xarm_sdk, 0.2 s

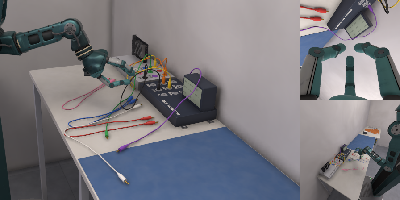R 320 -276 156, 66 -64 -39, 52 2 85, 23, tips 0 -20 152, 17 10 152, -18 10 152. Base. Camera -589 -1072 677, 71 54 -45, 63 -77 6
arm.set_servo_cartesian([320.0, -275.7, 156.0, 114.6, 20.4, 54.6])
arm.set_gripper_position(134)
arm.move_thumb(0.0, -20.1, 152.3)
arm.move_index(16.9, 9.8, 152.4)
arm.move_middle(-17.6, 10.2, 152.2)
base.move(0.0, 0.0, 0.0)

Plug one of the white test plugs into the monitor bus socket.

arm.set_servo_cartesian([275.8, -309.3, 157.7, 110.6, 7.6, 36.2])
arm.move_thumb(0.0, -19.9, 152.6)
arm.move_index(17.3, 10.1, 152.9)
arm.move_middle(-17.5, 9.8, 152.4)
